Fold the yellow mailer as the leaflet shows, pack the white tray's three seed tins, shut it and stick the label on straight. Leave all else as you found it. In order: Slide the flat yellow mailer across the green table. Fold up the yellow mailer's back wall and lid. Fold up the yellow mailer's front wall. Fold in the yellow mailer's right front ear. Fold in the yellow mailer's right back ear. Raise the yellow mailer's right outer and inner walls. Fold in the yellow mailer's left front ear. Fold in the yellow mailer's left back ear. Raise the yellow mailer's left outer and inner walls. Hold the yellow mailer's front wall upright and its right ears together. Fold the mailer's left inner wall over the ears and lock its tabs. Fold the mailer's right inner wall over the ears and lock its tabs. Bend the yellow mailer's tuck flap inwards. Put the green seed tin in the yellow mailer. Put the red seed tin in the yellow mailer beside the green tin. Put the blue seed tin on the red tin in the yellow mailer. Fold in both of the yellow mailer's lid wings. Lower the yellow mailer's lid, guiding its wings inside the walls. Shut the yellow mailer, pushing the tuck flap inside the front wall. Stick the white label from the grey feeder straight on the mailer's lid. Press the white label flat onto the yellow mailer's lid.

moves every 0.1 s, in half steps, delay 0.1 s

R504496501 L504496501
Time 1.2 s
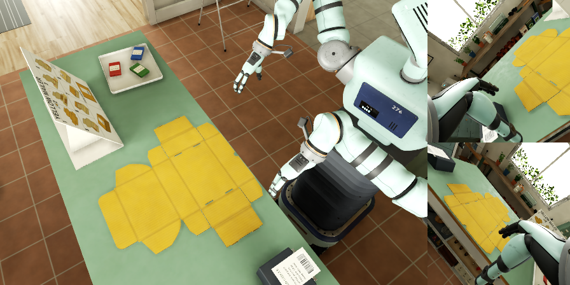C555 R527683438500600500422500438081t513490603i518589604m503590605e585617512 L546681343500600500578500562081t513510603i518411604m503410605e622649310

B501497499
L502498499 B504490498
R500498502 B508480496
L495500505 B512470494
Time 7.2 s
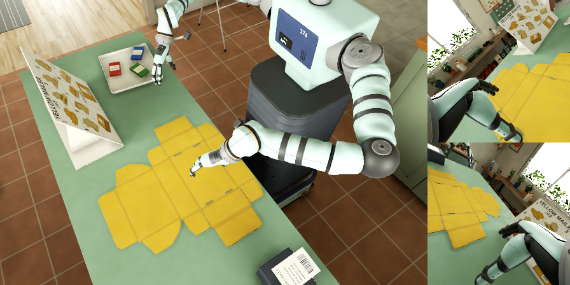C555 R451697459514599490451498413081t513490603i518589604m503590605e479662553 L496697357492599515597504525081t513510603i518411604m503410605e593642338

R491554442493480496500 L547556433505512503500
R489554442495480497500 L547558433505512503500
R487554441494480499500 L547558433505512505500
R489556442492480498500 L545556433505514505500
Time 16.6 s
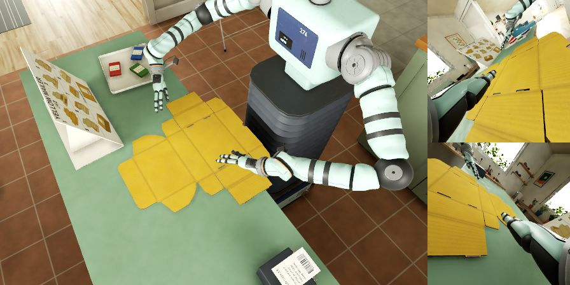C555 R441731461512598481495482402025t546587563i522620581m504629585e486684543 L520735389477595522593528477025t546413563i522379581m504371586e617678349

R451512482492490515500 L482524584493494521500
R455514483495492513500 L484524574494494517500
R463514483495494511500 L487524563495496513500
R474516481496496509500 L491524547495498511500
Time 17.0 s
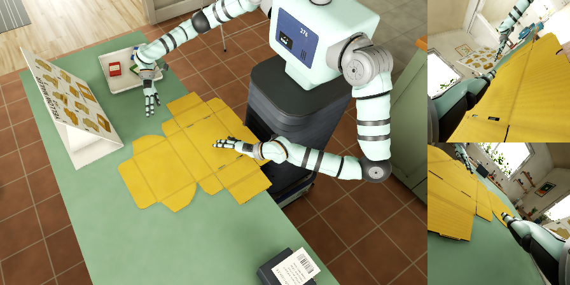C555 R431735457505597477504476403025t546587563i522620581m504629585e483686532 L515740405464592517590539480025t546413563i522379581m504371586e620699367

R480518481496498507500 L494522534498498508500
R489520479497498505500 L498520518499498504500
R495520478497500503500 L502520507
R497522479498500501500 L501520502500500502500
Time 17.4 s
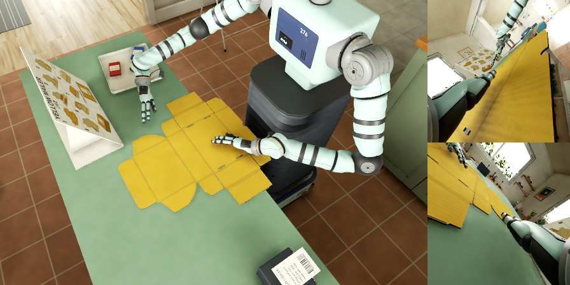C555 R427740452502596474506474404025t546587563i522620581m504629585e482688524 L514746410461591515589542480025t546413563i522379581m504371586e620704374

R498520481498500500500 L502518500500500502500
R500510490 L500510498494500509500
L497502497490500516500
L497496497487500520500
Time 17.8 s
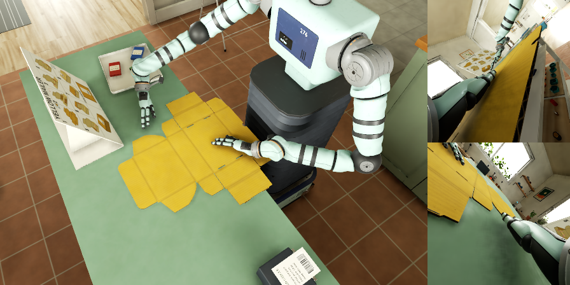C555 R427743450502596473506473404025t546587563i522620581m504629585e482688519 L513748410455588512586547478025t546413563i522379581m504371586e621706377

L497496497487500520500
R502498500 L497498497487500520500
L495498497487500521500
L495498497487498521500t501500499
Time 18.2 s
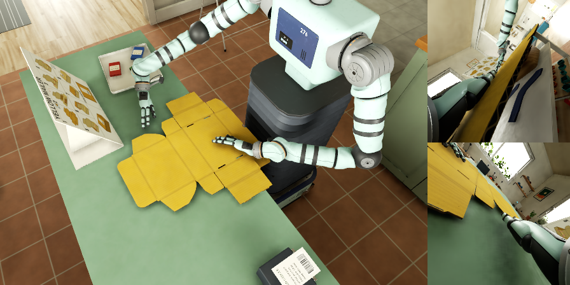C555 R427743450502596473506473404025t546587563i522620581m504629585e482688519 L512748409442581503578556472025t546413563i522379581m504371586e624708383

L497496497487498521500
L497496497487500521500
R503496497 L497498497487500520500t500499500
R510496476
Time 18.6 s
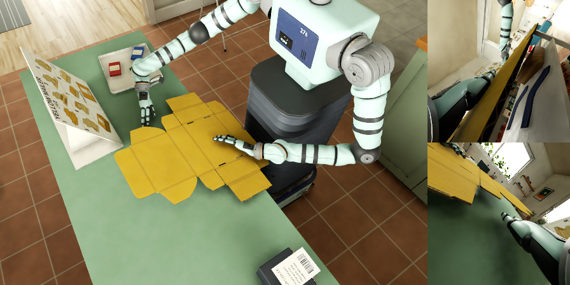C555 R427743449502596473506473404025t546587563i522620581m504629585e482688519 L510747408431572495569564466025t547413562i522379581m504371586e625710389

R519498453
R522498442 L500498498t500500501
R522496442
R522496442 L500498500500500502500
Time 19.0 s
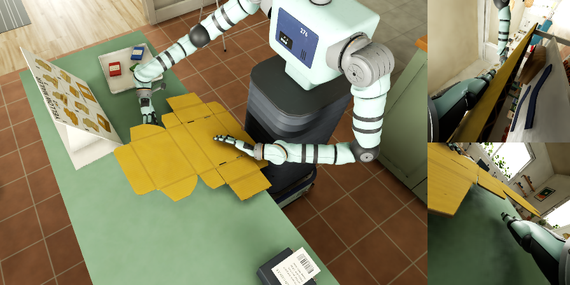C555 R431743438502596473506473404025t546587563i522620581m504629585e482689513 L510747407430571495568565466025t547413562i522379581m504371586e625710390

R521498447 L502498500502500500500
R514496468 L503498503506500493500
R507496489 L505500503510500486500
L507500506513500480500t499500500
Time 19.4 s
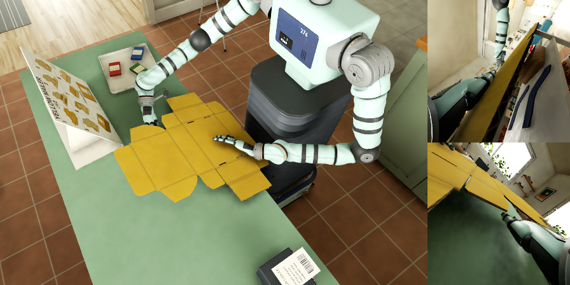C555 R433743430502596473506473404025t546587563i522620581m504629585e483689509 L511747408434575497572562469025t547413563i522379581m504371586e625710388

L507500506515500479500
L507498504515500481500
L507496504513500480500
L509496506511500478500t501500500
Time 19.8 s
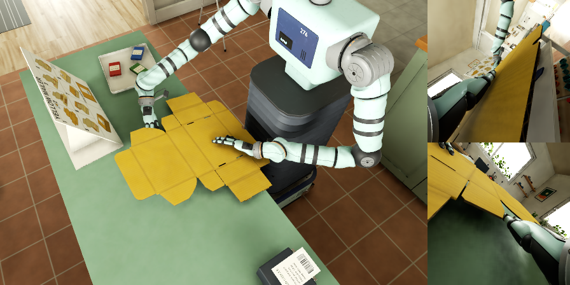C555 R433744430502596473506473404025t546587563i522620581m504629585e483689509 L512748409447585506581553475025t546413563i522379581m504371585e623707381

L507498504511498480500
L507500506511498482500
L507500506507496481500
L505502505504496482500i500501502
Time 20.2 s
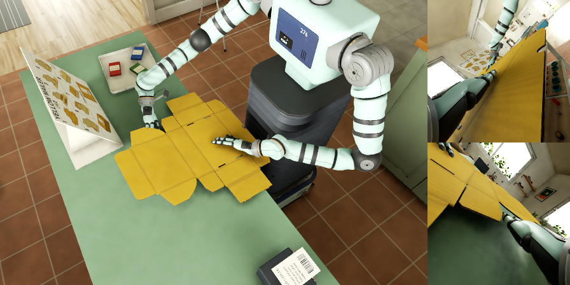C555 R433744430502596473506473404025t546587563i522620582m504629585e483689509 L514748410459591511589542481027t547413563i522378580m504368582e621706378

L505504505503496486500
L505506505501494488500i500503503
L503506505498494489500i500504504m499505506
Ri500501499 L501506502498496491500
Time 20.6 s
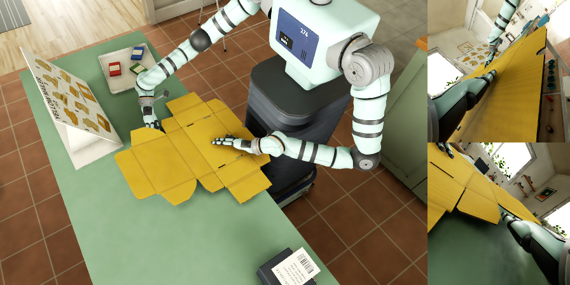C555 R434744430502596473506473404024t546587563i522620582m504629585e483689508 L515748411465593512592537485029t547413563i522377578m504366579e621707380

Lm499506508
Li500503504m499509511
Lm499510511
R502490500 Li500504505m499509510
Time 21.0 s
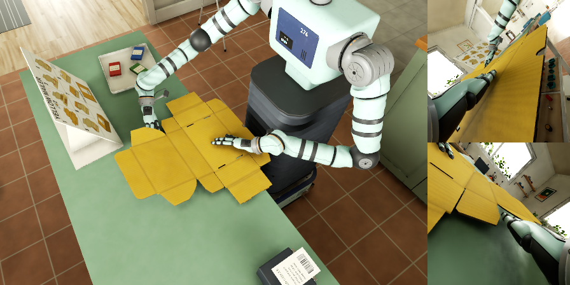C555 R434744430502596473506473404025t546587563i522620582m504629585e483689508 L515748411465593511592536486028t547413563i522377578m504367580e621707381

R506470499498498489500 Li500505506m499509511
R513450499499496477500i500501499 Li500506507m499512513
R519444498503494472500 Li501506507m499513514
R521442499505492470500 Lm499513514
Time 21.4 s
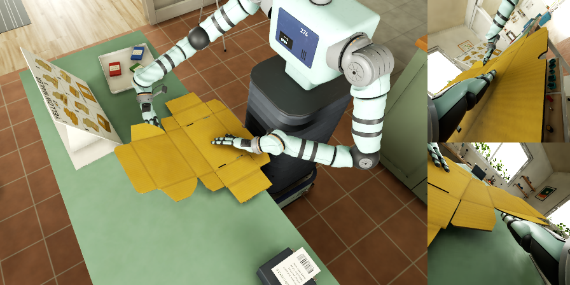C555 R436736430515595474505473404026t546586565i522621581m504629585e480686509 L515747411464593511592537486029t547413563i522377578m503366579e622707381

R524444502507490469500t501501498 Li501507508m500512513
R526444502509488469500i500499501 Lm500514515
R530448505512488468500t503501497 Li501508509m500515516
R535452508514486468500t505500497 Li501509509m499516517
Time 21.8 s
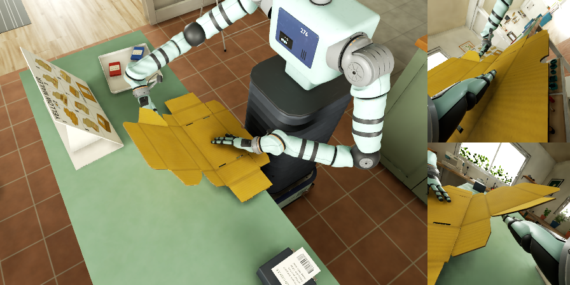C555 R443724431539591483507479402024t543588564i522620581m504629585e476680507 L515747411464592511592538486028t547413563i523378579m504367580e622708381

R539456509514482468500t506500497 Li501509509
R541462510514480468500 Lm498515514
R543470510513478470500 Li500507507m498515514
R547480511513476470500t504499499 Li499507507m498516514
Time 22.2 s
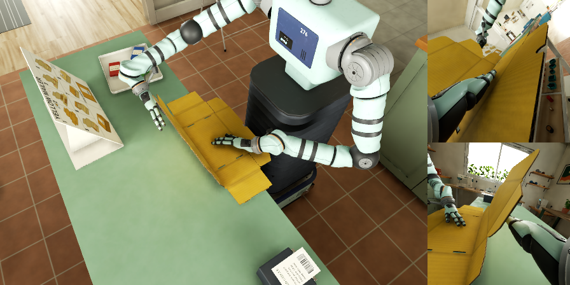C555 R452716434561580500517487402023t545589561i522620582m504629585e474675502 L515747411464593512592537486025t547413563i523380582m504371585e621707381

R549490512513476472500t505498500 Li499507507
R551500510512476476500t505498500
R551510510509476481500e515514471 Lm498515514
R554518505507478487500t502499501e520524476 Li500506506m499515514
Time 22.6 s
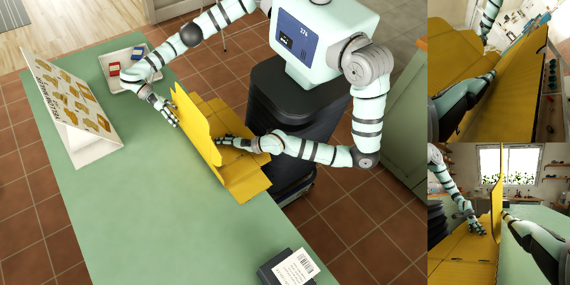C555 R462716438573566517532489406026t553586561i522620582m504629585e476676496 L515747412464593511592538486024t547413563i522381583m503372586e622708381

R555524501508480494500t497501501
R552524496506482501500t493502502 Li501505505m500514513
R550524487505484512500t489505502 Li502504505m501514512
R545520484506486518500t490504502 Li503504504m503514512
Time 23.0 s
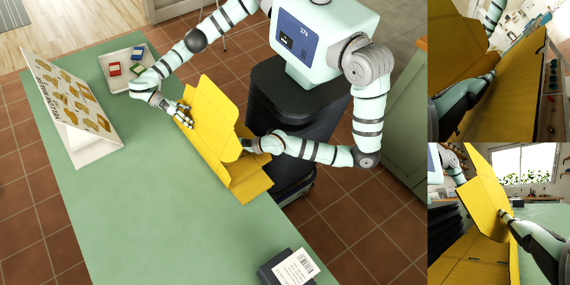C555 R473721437570565529545492411027t551586562i522621580m504629585e480681495 L515747411463592511591538486024t547413563i521381583m502372587e622708381

R538516489501488521500 Li503504504m502513512
R531512491498490524500t497501500m500499501 Li503502502m502513512
R525510492495492528500 Li502504504
R518510492492494527500m500499502 Li502503504
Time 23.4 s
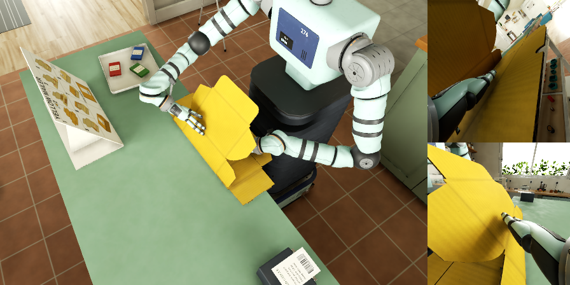C555 R480725435554577533552500414025t546587563i522621581m504629585e482686499 L515747411464592511592538486025t547413563i522380582m502371586e622708381

R515510499490496524500 Lm503514512
R511512505488498524500
R509514506487498521500 Li502503503
R511516507489498520500 Lm503513512
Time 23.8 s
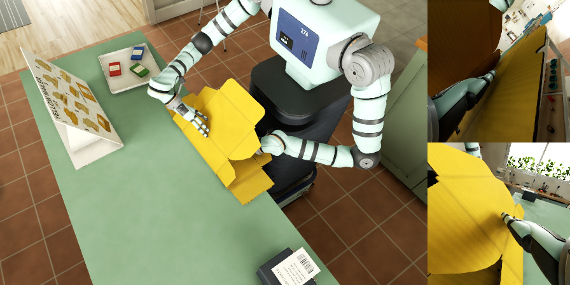C555 R481727434539589525552500415026t546587562i522622580m503631583e485691505 L515747411464592511592538487024t547413563i522380583m503372586e622708381

R511516507491498519500m500497504
R509514506494498515500i500497503m501496505
R504504501509496496500i501497504m501495506 Li502503502
R497492495524496477500 Lm504513512
